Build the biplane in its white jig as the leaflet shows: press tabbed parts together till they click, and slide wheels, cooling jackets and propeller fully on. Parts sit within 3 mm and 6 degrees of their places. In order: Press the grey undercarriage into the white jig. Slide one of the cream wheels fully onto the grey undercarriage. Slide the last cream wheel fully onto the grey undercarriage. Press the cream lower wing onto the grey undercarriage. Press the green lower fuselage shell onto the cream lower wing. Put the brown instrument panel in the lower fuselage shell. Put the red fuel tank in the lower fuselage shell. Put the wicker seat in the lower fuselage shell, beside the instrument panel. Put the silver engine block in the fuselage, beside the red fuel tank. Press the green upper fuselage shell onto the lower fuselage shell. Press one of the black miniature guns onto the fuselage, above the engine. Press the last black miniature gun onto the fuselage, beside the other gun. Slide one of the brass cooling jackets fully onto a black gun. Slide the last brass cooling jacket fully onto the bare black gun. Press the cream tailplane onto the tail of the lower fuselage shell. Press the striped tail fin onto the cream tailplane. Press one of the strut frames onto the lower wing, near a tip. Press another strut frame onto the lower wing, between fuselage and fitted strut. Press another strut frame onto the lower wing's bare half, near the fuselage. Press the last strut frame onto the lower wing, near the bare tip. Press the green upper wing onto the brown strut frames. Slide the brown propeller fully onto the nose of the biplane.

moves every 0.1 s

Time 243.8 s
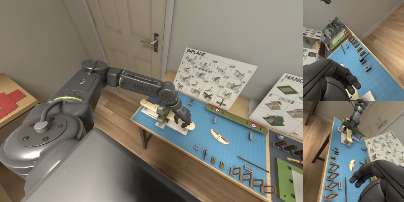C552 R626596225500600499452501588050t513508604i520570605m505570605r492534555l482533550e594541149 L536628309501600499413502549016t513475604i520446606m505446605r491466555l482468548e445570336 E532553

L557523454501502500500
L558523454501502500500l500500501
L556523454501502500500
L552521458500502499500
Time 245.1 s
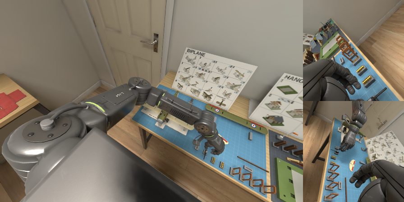C552 R626597225500600499452500588050t513508604i520570605m505570605r492534555l482533550e594541149 L569641284501600500415501552016t513475604i520446606m505446605r491466555l482467550e483583326 E532553

L499503500501500501500
L499505500
L498506500
L498508500500499501500e503500499
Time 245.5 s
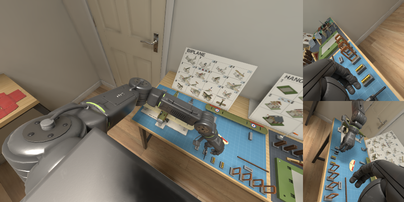C552 R626597225500600499452500588050t513508604i520570605m505570605r492534555l482533550e594541149 L569643284500600500415500552016t513475604i520446606m505446605r491466555l482467550e483583326 E532553

L498510500
L499514500
L499517500
L499518500
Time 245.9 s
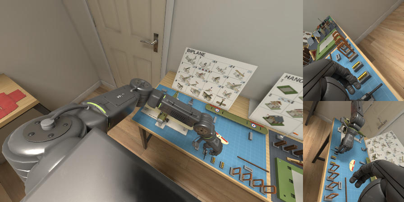C552 R626596225500600499452500588050t513508604i520570605m505570605r492534555l482533550e594541149 L569647284499600500414499552016t513475604i520446606m505446605r491466555l482467550e484584325 E532553

L498515500
L498510500
hold
hold
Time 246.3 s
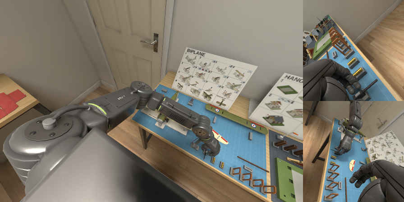C552 R626596225500600499452500588050t513508604i520570605m505570605r492534555l482533550e594541149 L569651284499600500414499552016t513475604i520446606m505446605r491466555l482467550e484586324 E532553

hold
hold
Lt500495500i500506500m501505500
hold
Li500507499m500505500
